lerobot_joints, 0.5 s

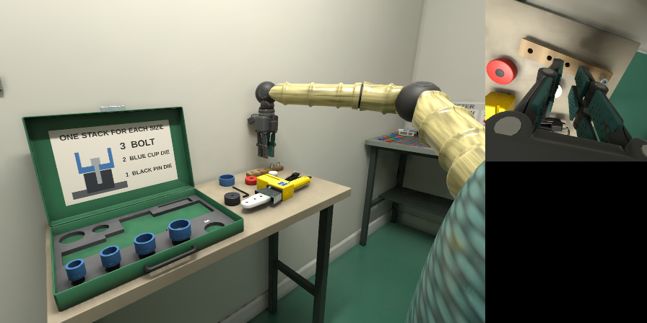R joints 132 67 51 84 -74 -92 27, 734 -620 891, 0 1 -100, -26 -97 -1, 19. Torso joints 406. Base. Camera 202 214 1142, 59 -76 -28, -79 -61 -2
{"j1.pos": 132.0, "j2.pos": 66.7, "j3.pos": 51.3, "j4.pos": 83.9, "j5.pos": -74.4, "j6.pos": -92.1, "j7.pos": 27.0, "grip.pos": 17, "t1.pos": 406.1, "forward.pos": 0.0, "left.pos": 0.0, "turn_left.pos": 0.0}

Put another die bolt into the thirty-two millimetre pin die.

{"j1.pos": 130.8, "j2.pos": 66.8, "j3.pos": 50.8, "j4.pos": 80.2, "j5.pos": -75.5, "j6.pos": -91.4, "j7.pos": 23.4, "grip.pos": 17, "t1.pos": 405.2, "forward.pos": -0.1, "left.pos": 0.0, "turn_left.pos": 0.0}
